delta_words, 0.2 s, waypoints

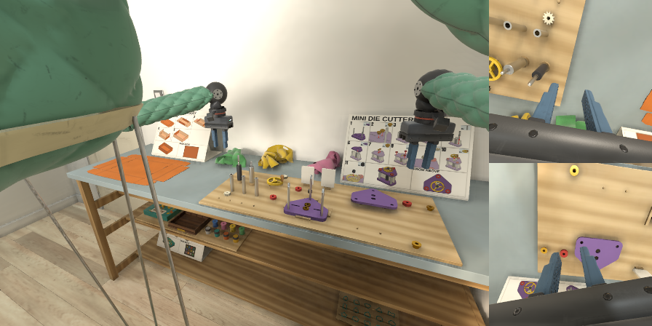R 482 267 619, 0 100 0, -99 0 12, 30. L -116 275 951, 0 100 0, -89 0 45, 37. Base. Camera 458, -2 36 93, 100 5 0

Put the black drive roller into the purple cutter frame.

R down 1 away 1 tipaway 0 L right 68 down 24 near 14 tipaway 0 B500501500
